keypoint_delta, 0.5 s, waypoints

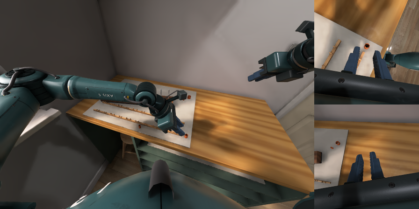R 361 184 351, 2 76 64, 100 0 -2, 15. L 95 354 247, 61 79 -4, -7 0 -100, 29. Base. Head 1 42. Camera 417, 0 67 74, 100 0 0

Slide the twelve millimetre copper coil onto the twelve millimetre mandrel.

R500500500 L527537495499500501499500501 B500500500
